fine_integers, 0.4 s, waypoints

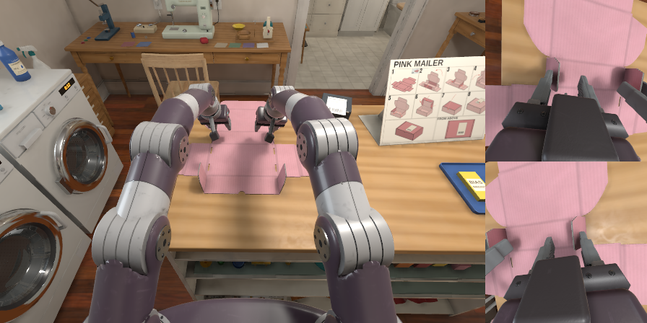R 704 -82 929, 49 12 -86, 5 -99 -11, 51. L 713 80 930, 48 -15 -86, -9 -99 13, 52. Base. Head 0 47. Camera 24 0 1482, 68 0 -73, 0 -100 0
70443,-8225,92899,-29192,-246,-7673,5088,71271,7952,93026,28990,-850,7542,5154,0,0,0,-5,8208

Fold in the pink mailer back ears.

70378,-6221,91033,-27761,-861,-7724,4390,71003,5929,91156,27624,-1293,7541,4357,3,14,0,6,8207
